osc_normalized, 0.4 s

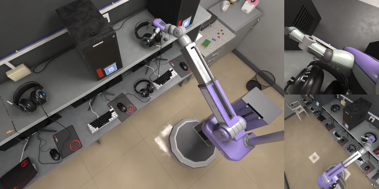R 108 -859 690, 31 -56 -77, 13 -78 62, 39, tips 122 7 38, 22 61 122, 4 60 123, -13 63 120, -27 74 107. Camera 665 -177 1603, -22 -31 -92, -81 59 0

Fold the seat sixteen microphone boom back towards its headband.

[-0.055, 0.185, 0.121, -0.383, -0.141, -0.097, 0.15, 0.000, 0.000, 0.000, 0.000, 0.000, 0.000, 0.000, 0.000, 0.000, 0.000, 0.000, 0.000, 0.000, 0.000, 0.000]
